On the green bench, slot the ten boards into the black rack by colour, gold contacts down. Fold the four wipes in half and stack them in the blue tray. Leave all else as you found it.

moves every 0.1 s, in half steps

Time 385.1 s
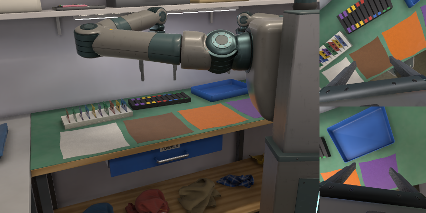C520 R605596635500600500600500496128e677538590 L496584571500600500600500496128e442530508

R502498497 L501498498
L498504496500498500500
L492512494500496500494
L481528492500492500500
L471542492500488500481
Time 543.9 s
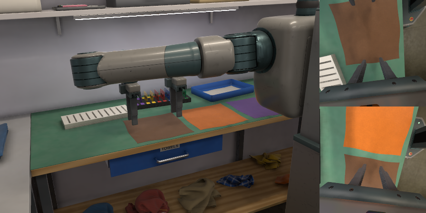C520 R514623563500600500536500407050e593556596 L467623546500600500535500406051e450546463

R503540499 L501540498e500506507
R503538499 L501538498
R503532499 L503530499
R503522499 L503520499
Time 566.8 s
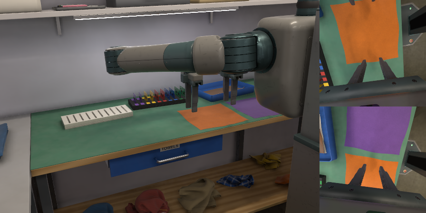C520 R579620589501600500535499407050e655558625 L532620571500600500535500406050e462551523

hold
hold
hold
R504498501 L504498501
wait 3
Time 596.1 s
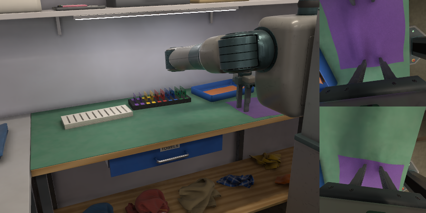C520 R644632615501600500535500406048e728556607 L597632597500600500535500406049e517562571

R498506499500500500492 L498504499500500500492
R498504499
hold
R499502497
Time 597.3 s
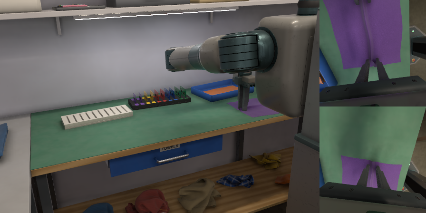C520 R644632615500600500535500406025e728556607 L597632597500600500535500406025e517562571

R499504497500500500490 L498504496500500500490
R499504497500500500490 L498502496500500500490
L498504496
R499502497
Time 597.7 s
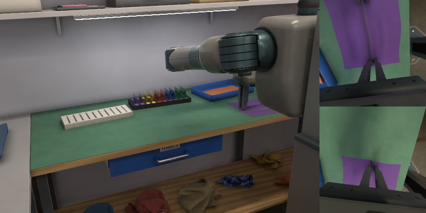C520 R644632615500600500535500406015e728556607 L597632597500600500535500406015e517562571

R499502497500500500494 L499504497500500500494
hold
R499502497500500500497
hold
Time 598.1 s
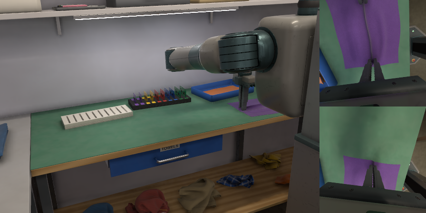C520 R644632615500600500535500406003e728556607 L597632597500600500535500406010e517562571

R499504497500500500506
hold
R499502497500500500495 L497504498500500500495
L497504498500500500495
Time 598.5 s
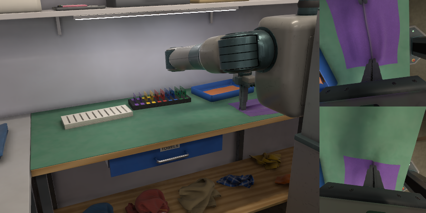C520 R644632615500600500535500406002e728556607 L597632597500600500535500406002e517562571

hold
hold
R501504498
hold
hold
R501502498
hold
hold
hold
R499504497
hold
hold
R501502498
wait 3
R501504498
hold
hold
R501502498
hold
hold
R499504497
hold
hold
R501502498
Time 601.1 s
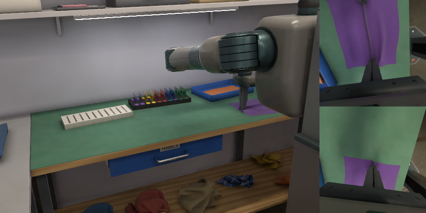C520 R644632615500600500535500406002e728556607 L597632597500600500535500406002e517562571

hold
hold
hold
R501504498
hold
hold
R501502498
hold
hold
R499504497
hold
hold
R501502498
hold
hold
hold
R501504498
hold
hold
R501502498
hold
hold
R499504497
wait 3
R501500498 L498500499
R501496498 L498496499
R501490498 L498490499
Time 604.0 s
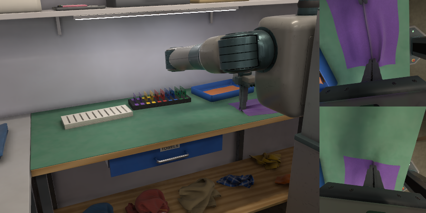C520 R644632615500600500535500406002e728556607 L597632597500600500535500406002e517562571

R499480497 L497482498
R499470497 L498470496
R499460497 L498462496
R499454497 L499454497
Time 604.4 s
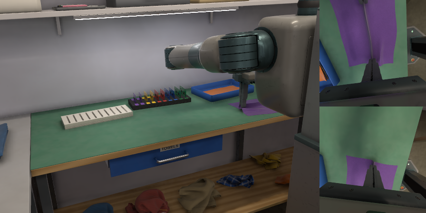C520 R644628615500600500535500406002e728554607 L597627597500600500535500406002e517559571

R498446499 L499448497
R498442499 L499442497
R499440497 L499440497
R499440497498500499500 L498440496
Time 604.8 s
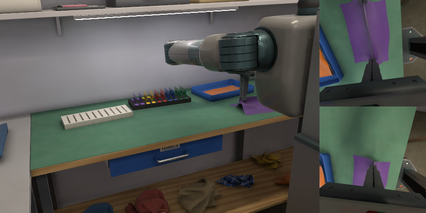C520 R644618615500600500535500406002e728551607 L597619597500600500535500406002e516554572

R499440497 L499440497
R499440497 L499440497
R499440497 L499440497
R499440497 L498440496
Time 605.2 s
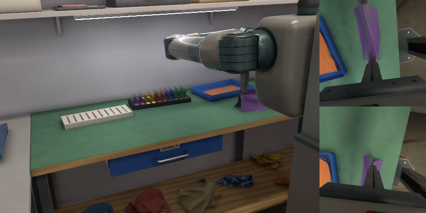C520 R644609615500600500535500406002e728547608 L597609597500600500535500406002e517548572

R499442497 L498442496
R498446499 L499446497
R498452499e497472505 L499452497
R498458499e498476503 L499460497
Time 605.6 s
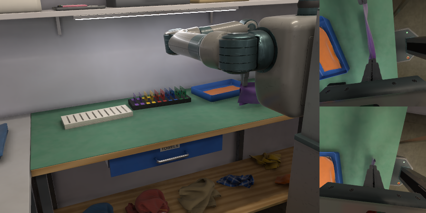C520 R644601615500600500535500406002e728543608 L597601597500600500535500406002e517543573

R499466497 L498466499
R499474497 L498476499
R499484497 L498484496
hold
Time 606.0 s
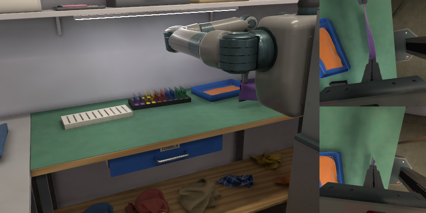C520 R644597615500600500535499406002e727540608 L597597597500600500535500406002e517540573

hold
hold
hold
hold
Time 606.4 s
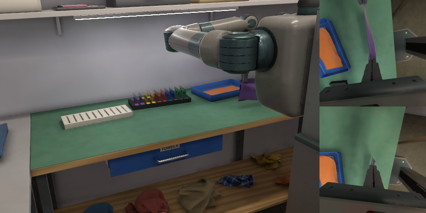C520 R644597615500600499535499406002e727540608 L597597597500600500535500406002e517540573

hold
hold
hold
hold
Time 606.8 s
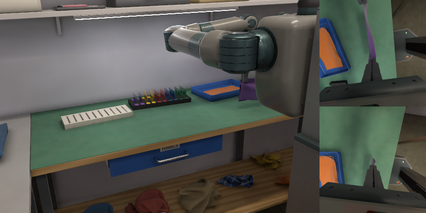C520 R644597615500600499535499406002e727540608 L597597597500600500535500406002e517540573

hold
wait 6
R497496501 L497498501
R494496505 L494496505
R490494515 L489494516
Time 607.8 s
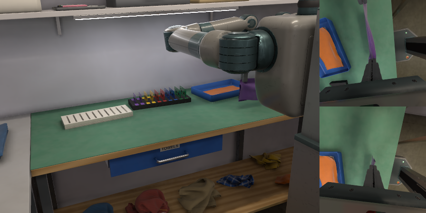C520 R644597616500600499535499406002e727540609 L597596598500600500535500406002e517540573

R483492525503500499500 L483492525502500501500
R475490539506498502500 L478490536506500502500
R470488550510498502500 L472488547509498504500
R465486561515496506500 L467486555515496506500
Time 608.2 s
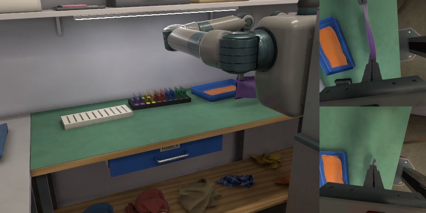C520 R640595622499600503536503407002e724540611 L593595604498600503536503407002e516539573

R460484567520496506500 L462486561520496506500
R457484575525494510500 L460486565525494510500
R456486577528494512500 L459486566528494512500
R455488578532494513500 L460486567531494512500e495474497
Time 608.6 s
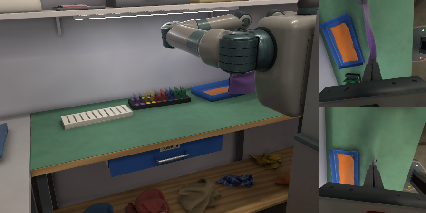C520 R633593635494599515538516409002e720540613 L587593615493598516538517409002e514536572

R455488578534492514500e492502504 L460486567532494513500
R455488578534492514500 L460488567534492514500
R454490580533492516500 L460490567533492516500
R452492579533492516500 L460490567533492516500
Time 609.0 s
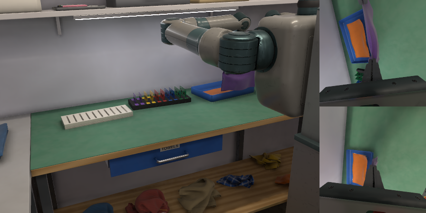C520 R626592648485593532540535415002e719541614 L581592626484593532540536416002e513532571

R454494580531492514500 L462492569531494514500
R454494577530494513500 L460494567530494513500
R454494577525494513500 L460496567525494513500
R454494577522494510500 L459496569522494510500
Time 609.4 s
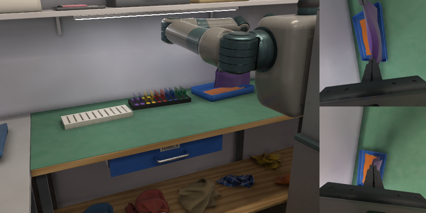C520 R618591661477586545540551424002e717544615 L574591638476586546539552424002e514531571

R456496577518496510500 L458496571516496509500
R456498574 L458496571511498505500
R456498574e454506521 L457498572
R456498574e444500524 L457498572
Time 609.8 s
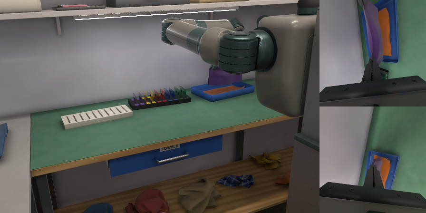C520 R611592674474583549539556427002e711546617 L568591650472582550539557427002e514532572

R456496574e445500523 L457498572
R458496571e444502522 L458496571
R460498567e445500520 L460496567
R465500561 L463500560
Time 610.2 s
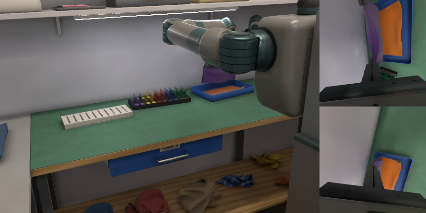C520 R605592686473583549539556427002e702545621 L561591662472582550539557427002e515533572

R467506550 L467506550
R474512538503500499500 L475514539
R479518527 L481518528
R487518515 L487518515e504510501
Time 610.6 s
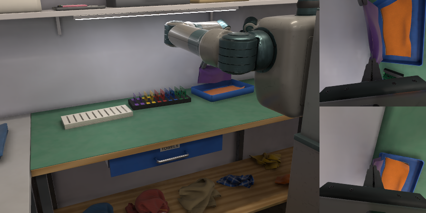C520 R600594693474583550539556427002e696546623 L557594669473582550539557427002e517535573

R493516507502500501500 L490514508
hold
hold
hold
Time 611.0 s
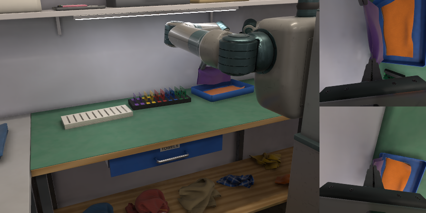C520 R600596693473582550539557428002e695548623 L556595670473582550538557428002e517535573

hold
hold
hold
hold
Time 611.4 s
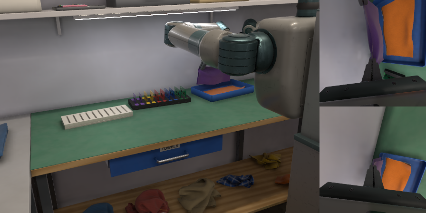C520 R600596693473582550539557428002e695548623 L556595670473582550538557428002e517535573

L499498497
hold
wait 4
R499500497 L501502496
R501504496 L501508496
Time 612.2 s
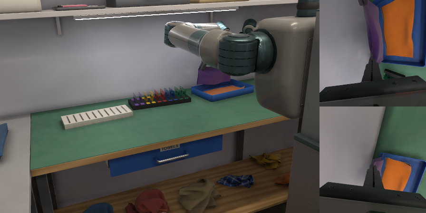C520 R600596693473582550539557428002e695548623 L556596670473582550538557428002e517535573

R502510494 L502516494
R503516492 L503522492
R504520491 L504528491
R505524489 L504532488
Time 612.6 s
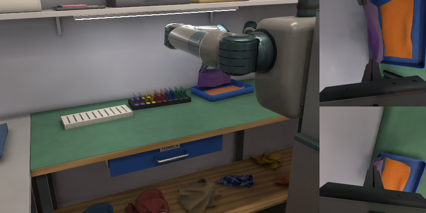C520 R601599693473582550539557428002e695549623 L557600669472582550538557428002e517537573

R506526487 L505534486
R506528485 L506534485
R505526482 L507530483
R506524480 L506526480
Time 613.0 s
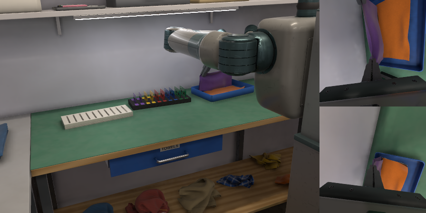C520 R602604690473582550539557428002e697552622 L558605667473582550538557428002e517541573

R509520477 L509522477
R510520475 L510520475
R511518474 L511518474
R511516474 L511516474
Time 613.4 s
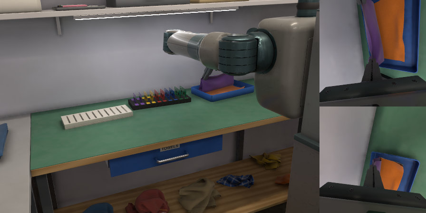C520 R603607687473582550539557428002e700554621 L560609663473582550538557428002e516543572

R511516474 L511516474
R511516474 L511518474
R511518474 L510518475
R512518476 L510518475
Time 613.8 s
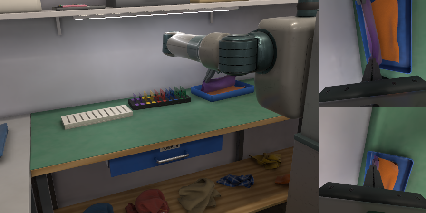C520 R605611683473582550539557428002e703555620 L562612660473582550538557428002e515545572

R512518476 L510516475e497504498
R512516476 L511516474e498504499
R511516474 L511514474e498506499
R511516474e512506494 L511514474
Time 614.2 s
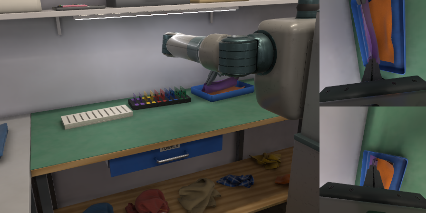C520 R607614680473582550539557428002e706557618 L564615656473582551538557428002e514546572

R511518474 L510516475
R511518474 L510516475
R511518474 L511518474
R513516475 L511516474
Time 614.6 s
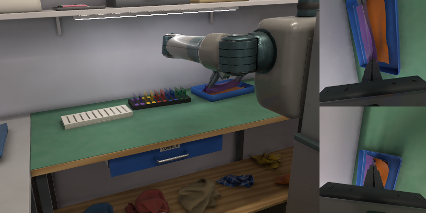C520 R609617676473582550539557428002e708558617 L566618652473582550538557428002e514547572

R512516476 L511516474
R512516476 L511516474
R510518475 L513516475
R511516474 L510516475
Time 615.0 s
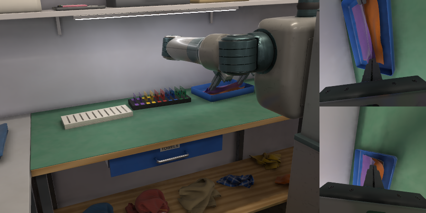C520 R611620672473582550539557428002e711560616 L568621648473582550538557428002e514549572

R510516475 L512516476
R510514478 L509512480
R508512481 L507508483
L504506488
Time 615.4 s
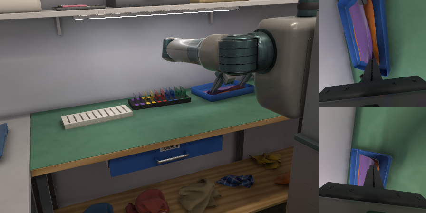C520 R613623669473582550539557428002e713561614 L569623645473582550538557428002e514551571

R503502492
hold
hold
L499498497
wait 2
